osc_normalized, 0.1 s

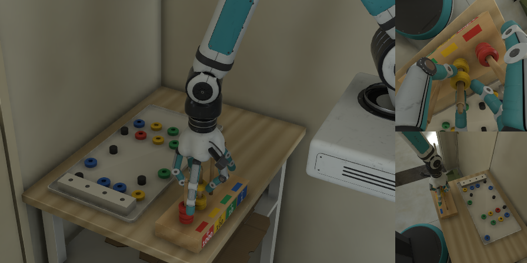R 412 144 110, 0 0 -100, 100 -4 0, 30, tips 0 -23 145, 89 -29 145, 13 18 145, -14 19 145, -94 -31 143. Base. Camera -53 1099 915, 38 -76 -53, -89 -46 3

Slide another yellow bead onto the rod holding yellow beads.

[0.019, -0.024, 0.132, 0.000, -0.001, -0.037, 0.44, 0.000, -0.037, 0.004, 0.046, -0.015, -0.023, 0.030, 0.034, 0.004, -0.015, 0.022, 0.000, -0.040, -0.013, -0.026, 0.000, 0.000, 0.000]
